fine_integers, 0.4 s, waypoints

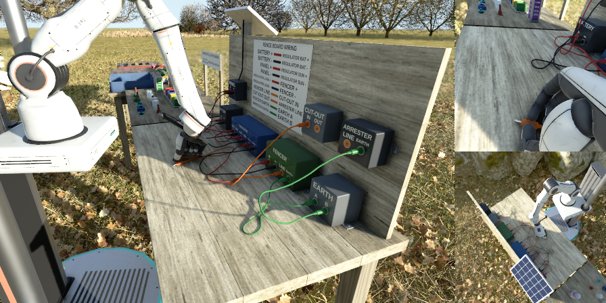R 392 221 -3, -40 11 -91, 28 96 0, 0, tips 26 51 154, 26 79 156, 9 61 95, -14 57 85, -30 57 76. Base. Camera 520 -806 495, 6 91 -42, 100 -7 0
39179,22120,-325,-3894,-26856,-781,0,2578,5121,15366,2646,7868,15586,947,6113,9473,-1357,5722,8479,-3003,5723,7634,0,0,0

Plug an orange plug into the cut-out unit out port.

39157,22123,143,-3894,-26835,-774,42,2775,7559,14114,3033,5726,14219,948,6370,9073,-1454,5939,8212,-3023,5877,7356,-6,-8,2
